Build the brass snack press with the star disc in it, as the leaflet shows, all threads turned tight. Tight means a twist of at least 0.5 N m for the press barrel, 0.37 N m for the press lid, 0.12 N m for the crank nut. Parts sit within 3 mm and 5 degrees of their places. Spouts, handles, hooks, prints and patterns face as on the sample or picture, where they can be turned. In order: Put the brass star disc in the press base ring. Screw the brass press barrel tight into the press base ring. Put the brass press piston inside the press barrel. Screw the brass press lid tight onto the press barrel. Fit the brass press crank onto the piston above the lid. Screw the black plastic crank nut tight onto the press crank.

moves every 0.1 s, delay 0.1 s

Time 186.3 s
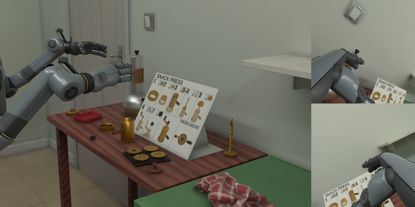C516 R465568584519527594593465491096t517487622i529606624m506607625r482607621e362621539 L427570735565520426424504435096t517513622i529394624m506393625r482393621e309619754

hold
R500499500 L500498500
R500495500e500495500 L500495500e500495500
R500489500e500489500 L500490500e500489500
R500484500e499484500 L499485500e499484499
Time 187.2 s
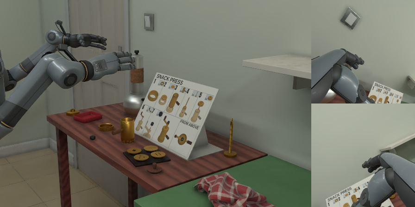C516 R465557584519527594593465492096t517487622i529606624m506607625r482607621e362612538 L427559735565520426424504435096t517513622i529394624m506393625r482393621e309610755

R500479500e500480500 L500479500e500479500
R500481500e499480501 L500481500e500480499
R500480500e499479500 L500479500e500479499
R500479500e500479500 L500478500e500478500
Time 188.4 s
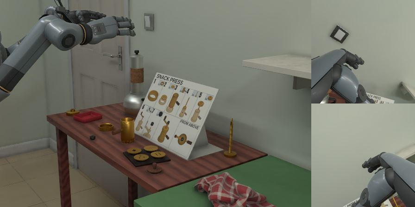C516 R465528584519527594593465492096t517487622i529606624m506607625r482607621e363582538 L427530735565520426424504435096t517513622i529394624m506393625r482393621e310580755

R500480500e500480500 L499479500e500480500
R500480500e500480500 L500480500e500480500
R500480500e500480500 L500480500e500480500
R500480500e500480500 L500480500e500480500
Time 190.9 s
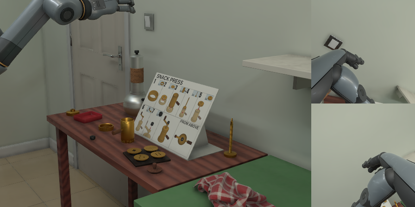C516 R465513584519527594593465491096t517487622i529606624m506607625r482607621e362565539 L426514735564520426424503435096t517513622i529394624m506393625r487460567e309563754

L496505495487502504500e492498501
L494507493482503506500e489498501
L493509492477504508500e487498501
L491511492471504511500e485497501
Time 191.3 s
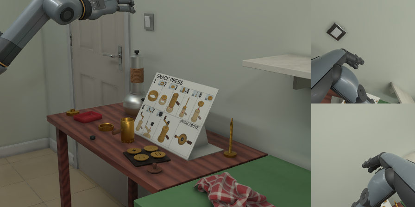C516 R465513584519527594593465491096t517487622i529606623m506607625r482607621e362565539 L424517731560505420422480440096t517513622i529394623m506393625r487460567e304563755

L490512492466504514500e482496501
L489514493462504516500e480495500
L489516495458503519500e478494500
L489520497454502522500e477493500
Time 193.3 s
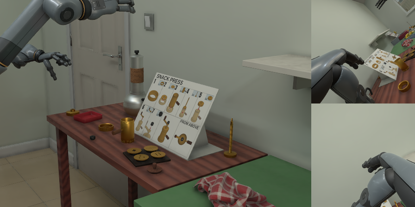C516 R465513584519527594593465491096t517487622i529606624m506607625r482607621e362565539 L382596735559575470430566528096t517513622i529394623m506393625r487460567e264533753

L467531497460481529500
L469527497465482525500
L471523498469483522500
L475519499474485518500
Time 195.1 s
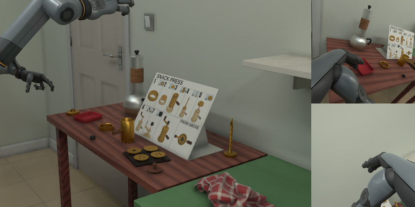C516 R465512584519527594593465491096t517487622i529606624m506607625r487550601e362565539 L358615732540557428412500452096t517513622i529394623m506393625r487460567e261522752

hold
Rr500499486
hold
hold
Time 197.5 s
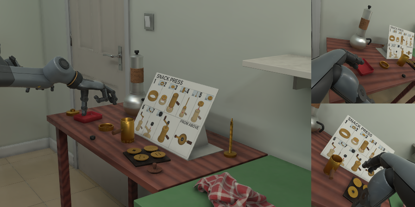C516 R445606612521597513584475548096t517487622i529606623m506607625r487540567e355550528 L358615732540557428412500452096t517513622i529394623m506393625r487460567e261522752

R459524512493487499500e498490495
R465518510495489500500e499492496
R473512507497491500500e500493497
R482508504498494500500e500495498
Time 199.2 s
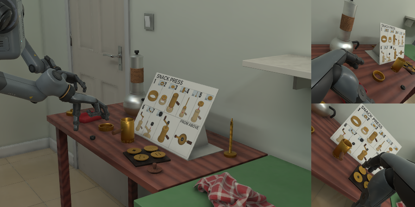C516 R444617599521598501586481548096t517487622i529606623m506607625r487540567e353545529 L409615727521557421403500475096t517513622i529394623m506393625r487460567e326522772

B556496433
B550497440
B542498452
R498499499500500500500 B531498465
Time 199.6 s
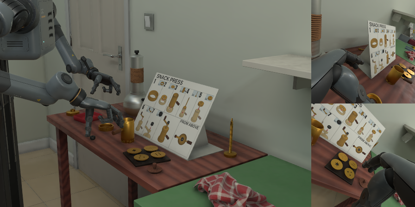C516 R455618584521598498593481532096t517487622i529606623m506607625r487540567e352545530 L444615715506557418400500493096t517513622i529394623m506393625r487460567e363522775

R497499500 L496499501 B519499478
R497499501 B507499495
R497498502 B500499513
B498499529
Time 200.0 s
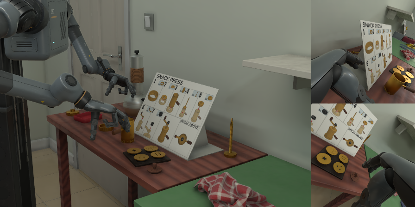C516 R460618577520598496595481525096t517487622i529606623m506607625r487540567e353545531 L457615709500558418400500500096t517513622i529394623m506393625r487460567e381522774

R500499501 L498500501 B499499544
R502501501 L500500501500499500500 B500499556
B501499565
B501499569
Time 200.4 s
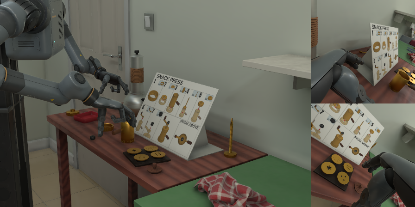C516 R467618588521598499591481536096t517487622i529606623m506607625r487540567e367545529 L448615719510558419401500488096t517513622i529394623m506393625r487460567e365522774

B500499568
B500499562
B500499550
B500499536
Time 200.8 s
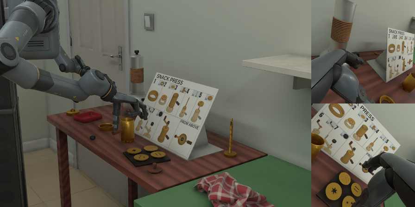C516 R477618608521598503583481553096t517487622i529606623m506607625r487540567e391545531 L432615733526557422405500468096t517513622i529394623m506393625r487460567e340522770

B500499519
L501500499
R500500499
hold
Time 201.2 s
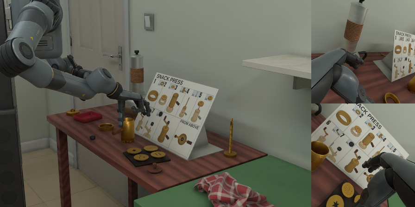C516 R479618616520598504578481559096t517487622i529606623m506607625r487540567e399545532 L426615737532557425408500461096t517513622i529394623m506393625r487460567e331522767

hold
hold
hold
R500499500499498500500t500505502i499495501m500494500 L499503497500499500500t500495501i500504501m500505500 B500500500
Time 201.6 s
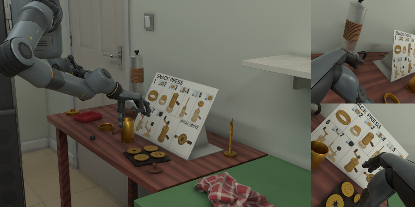C516 R479618615520598504579481559096t517487622i529606623m506607625r487540567e399545532 L427615736532557424408500462096t517513622i529394623m506393625r487460567e332522767

R500497500499496501500t500511502i499489501m500489500 L498508494499497499500
R500496500498492503500t500511502i499488501m500488500 L497515488498494499500t500494502i500505501m500505500
R500497500497488503500t500511500i499494500m500489500 L496522482497492498500t500495502m500501501
R500500500497485504500t500503500i500496500m500495500 L494529476496490498500t500489503i500506502m500504501r500500498
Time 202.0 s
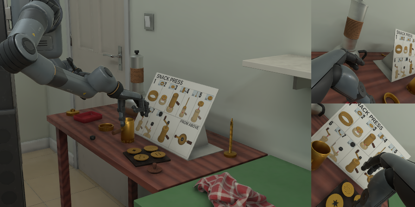C516 R479617615518598503575484564083t517497624i528595625m506597625r487540567e403541530 L426619734535556425410500457093t517508623i529399625m506398625r487460567e328528764

R500504500497483505500t500502500i500496500m500497500 L494532474496489498500t500502500i500501500m500501500r500500499
R500509500496483505500t500502500i500499500m500498500 L494530475496490498500t500495501i500504501m500505500r500500499
R501515499496483505500t500512500i500496500m500494499r500501498 L495525478496492498500t500505499i500498499m500500499r500500501
R501521499497483505500t500502500i500499500m500499500r500501500 L497518485497494498500
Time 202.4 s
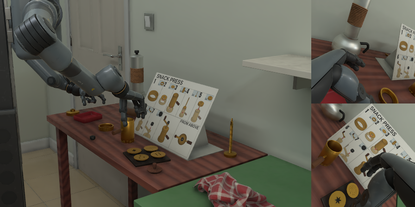C516 R479618615512599502559492581072t517502624i528591625m506591625r487540567e419528529 L424631723548550428417500444085t517503625i528403626m506401625r487460566e319546750

R501524499498483505500t500507500i500495500m500497500r500500499 L498511492498496499500
R501527499498485505500t500496500i500501500m500502501r500500501 L499505496m500499500
R501527500499487504500m500502500
R499522500499490503500
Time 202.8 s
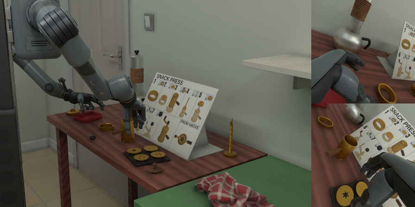C516 R480628614504600500538499592063t517508624i527587625m506588625r487540566e434525533 L424636718554547430421500439089t517507624i528401625m506401624r487460566e318552743

R499514500499493502500
R499507500
hold
R499500500
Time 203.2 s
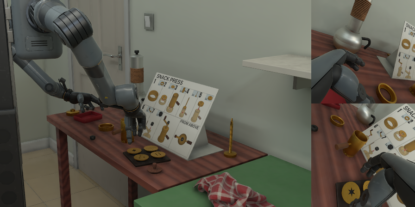C516 R480635614501600499528500596069t517504624i527590625m506590624r487540567e441525537 L424636719554547430421500439090t517507624i528401625m506400625r487460566e318552743

hold
R500500500i500499500m500499500
R500504500t500501500m500498500r500500499
R501509500t500508500i500496500m500495500r500500498
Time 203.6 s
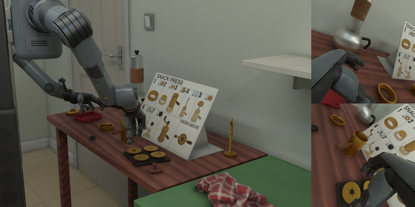C516 R480635614501600499528500596069t517504624i527589625m506589624r487540567e441525537 L424636719554547430421500439090t517507624i528401625m506400625r487460566e318552743

R501516499t500499500i500499500m500499500r500499500
R500522499t500506500i500496500m500497500r500500499
R500522500t500497499i500502500m500502500r500500501
R501518500
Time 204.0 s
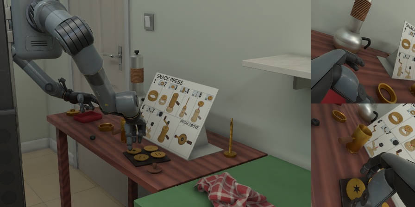C516 R480643614501600499528501596061t517508624i527586625m506586624r487540566e441531538 L424636719554547430421500439090t517507624i528401625m506400625r487460566e318552743

R501513500
R500509500
hold
R500501500
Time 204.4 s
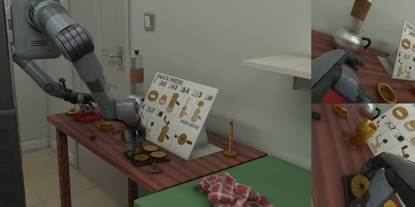C516 R480648614501600499528501596067t517505623i527589625m506588624r487540567e442536539 L424636719554547430421500439090t517507624i528401625m506400625r487460566e318552743

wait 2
Rt500504500i500498500m500497500
R500499500t500507500i500496500m500495500
Ri500496500m500495500
Rt500505500i500496500m500495500
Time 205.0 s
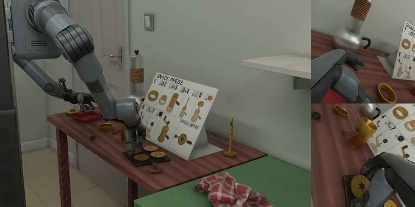C516 R480648614501600499528501596058t517510623i527585625m506584624r487540567e441536539 L424636719554547430421500439090t517507624i528401625m506400625r487460566e318552743

Rt500505500i500495500m500495500
Ri500495500m500495500
Rt500499500i500495500m500501500
Ri500495500m500501500
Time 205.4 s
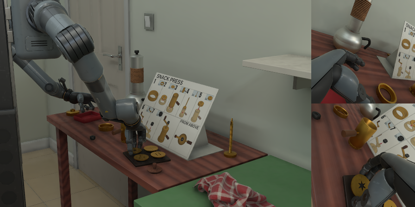C516 R480648614501600499528501596052t517512623i527580625m506581625r487540567e441536539 L424636719554547430421500439090t517507624i528401625m506400625r487460566e318552743

Rt500503500i500499500m500498500
R500499500t500507500m500496500r500500497
R500493500
R501485501i500498500r500500497
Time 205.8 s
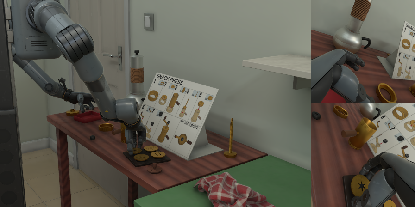C516 R480648614501600499528501596051t517513623i527580625m506580625r487540565e441536539 L424636719554547430421500439090t517507624i528401625m506400625r487460566e318552743

R506474509m500497499r500500497
R511466517
R517464527r500501498
R521467535
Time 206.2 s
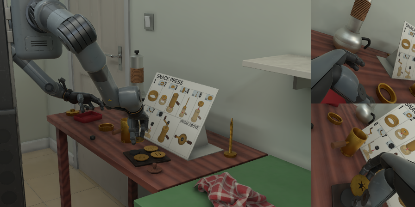C516 R483636619501600499529500596051t517513624i527580625m506580625r487540562e443529538 L423636718554547430421500439090t517507624i528401625m506400625r487460566e318552743

R516470542
R506474546
R493480547
R482486547 L499500500
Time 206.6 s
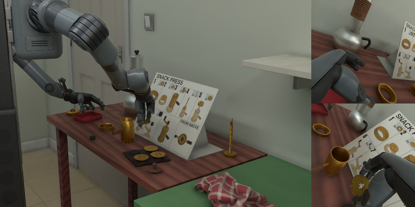C516 R489624637501600499529501596051t517513624i527580625m506580625r487541561e451529543 L424636719554547430421500439090t517507624i528401625m506400625r487460566e318552743

R473491546
R469495545e507532518
R466498543
R464499542
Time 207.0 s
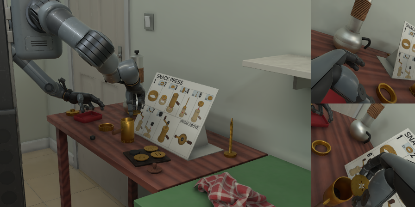C516 R477621657501600499529501596051t517513624i527580625m506580625r487541561e454542550 L423636719554547430421500439090t517507624i528401625m506400625r487460566e318552743

R463501541
R463503540
R463507540
R463511540e496534537
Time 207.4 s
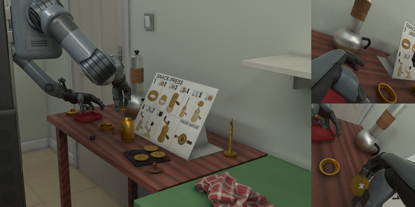C516 R461622675501600499529501596051t517513624i527580625m506580625r487541561e455558561 L423636719554547430421500439090t517507624i528401625m506400625r487460566e318552743

R466518537
R469525534
R476533526
R484536516
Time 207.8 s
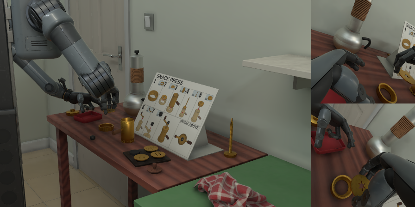C516 R447632690501600499528501596051t517513624i527580625m506580625r487541561e451572577 L423636719554547430421500439090t517507624i528401625m506400625r487460566e318552743

R492530507
R497520502
R500510500
hold
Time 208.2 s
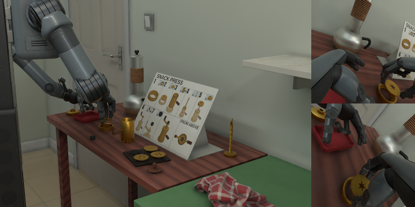C516 R444643693501600498528501596051t517513624i527580625m506580625r487541561e446578583 L423636719554547430421500439090t517507624i528401625m506400625r487460566e318552743

hold
hold
R501504499500500501500t501505500
R501508499
R500509499
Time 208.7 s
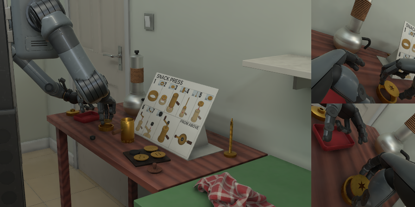C516 R444644693500600499528501596051t517513624i527580625m506580625r487541561e445578583 L423636719554547430421500439090t517507624i528401625m506400625r487460566e318552743

R499507500
R500504500
hold
R500500500
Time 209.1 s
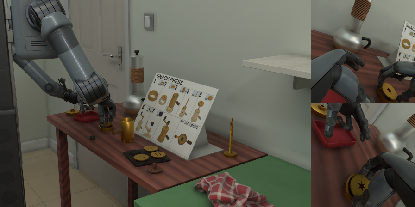C516 R444647693500600499528501596051t517513624i527580625m506580625r487541561e444579583 L423636719554547430421500439090t517507624i528401625m506400625r487460566e318552743

hold
Rt500504500m500498500
Rt500501500i500499500m500499500
Rt500499500i500501500m500501500
Rt500499500i500502500m500501500
Rt500498500i500502500m500502500
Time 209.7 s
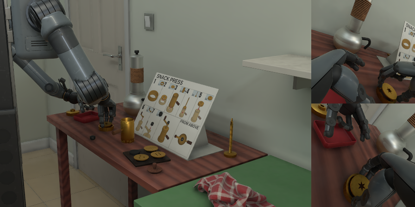C516 R444647693500600499528501596053t517512624i527581625m506581625r487541561e444579583 L423636719554547430421500439090t517507624i528401625m506400625r487460566e318552743

Rt500496500i500504500m500504500r500500501
Rt500491500i501509500m500509500r500499503
Rt500491500i501510500m500510500r500499504
Rr500499504
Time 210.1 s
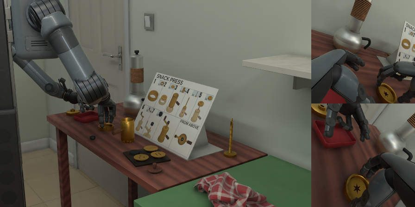C516 R444647693500600499528501596070t517504624i527590625m506590625r487540564e444579583 L423636719554547430421500439090t517507624i528401625m506400625r487460566e318552743

Rm500503500
hold
Rr500500501
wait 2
R500499500
R500493500
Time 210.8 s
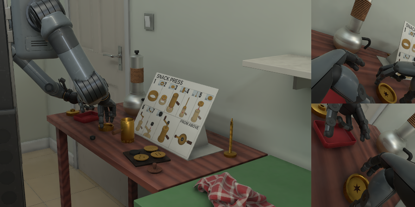C516 R444647693500600499528501596075t517501624i528593625m506593625r487540567e444579583 L423636719554547430421500439090t517507624i528401625m506400625r487460566e318552743

R501486499e509494498
R507476491499498500500e516486490
R514469481500495500500e521478479
R521469470500493500500e523468469
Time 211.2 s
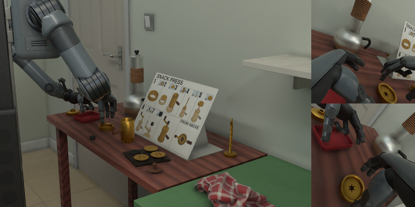C516 R447637689500600499525501597075t517501624i528593625m506593625r487540567e450574578 L423636719554547430421500439090t517507624i528401625m506400625r487460566e318552743

R525472463500491500500
R527473461500490500500
R528474460500489500500
R528474461499489500500
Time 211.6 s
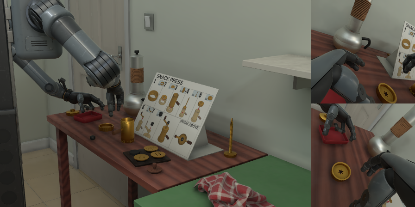C516 R457627675501600499513500599075t517501624i528593625m506593625r487540567e457560567 L423636719554547430421500439090t517507624i528401625m506400625r487460566e318552744

R528476461499490500500
R527483462500490501500
R525492465500491501500
R517502477500495500500
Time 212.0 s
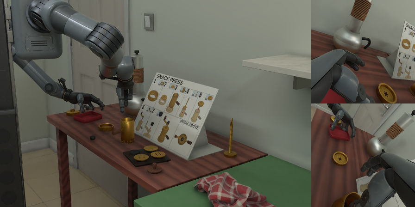C516 R469617659501600500498500600075t517501624i528593625m506593625r487540567e461536554 L423636719554547430421500439090t517507624i528401625m506400625r487460566e318552744

R508510490499498500500
R502509497
hold
R500500500500500500500
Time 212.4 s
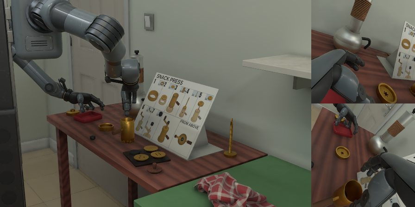C516 R472620654501600499495501600075t517501624i528593625m506593625r487540567e462530553 L423636719554547430421500439090t517507624i528401625m506400625r487460566e318552743

hold
R500501500t500501500i500499500m500499500
R500507500t500502500i500499500
R500514500t500504500m500498500r500500498
R500522500t500501500i500501500m500499500r500501500
R500526500t500504500i500498500m500497500r500500499
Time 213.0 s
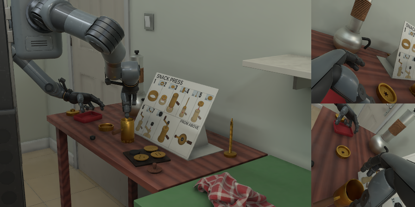C516 R472624654501600499495501600072t517504624i528592625m506591625r487540566e462534554 L423636719554547430421500439090t517507624i528401625m506400625r487460566e318552743

R499522500t500499500i500499500m500500499r500500501
R500514500t500498500m500501500
R500507500
hold
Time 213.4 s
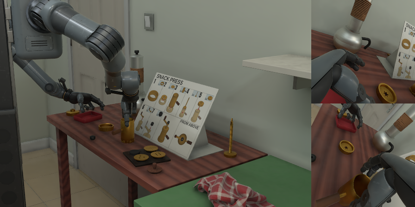C516 R472632654501600499495501600071t517503624i528591625m506591624r487540566e461538555 L423636719554547430421500439090t517507624i528401625m506400625r487460566e318552743

R500500500
hold
Rt500502500i500499500m500497500
Rt500504500i500496500m500495500
Rm500495500
Rt500504500i500497500m500495500
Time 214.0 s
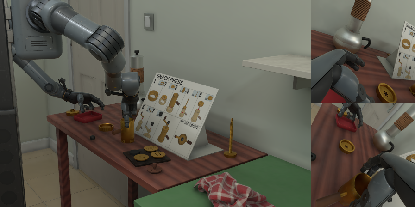C516 R472633654501600499495501600069t517504624i527590625m506589625r487540567e461539555 L423636719554547430421500439090t517507624i528401625m506400625r487460566e318552743

Rt500504500i500496500m500495500
Rm500495500
Rt500504500i500496500m500495500
Rt500504500i500496500m500495500
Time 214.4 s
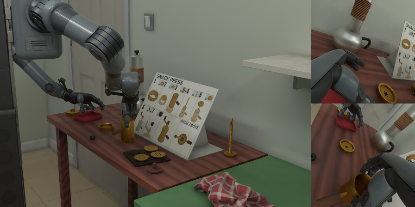C516 R472633654501600499495501600058t517509624i527584625m506582625r487540567e461539555 L423636719554547430421500439090t517507624i528401625m506400625r487460566e318552743

Rt500499500i500496500m500495500
Ri500495500m500499500
Ri500495500
Ri500495500
Rt500504500i500498499m500497499
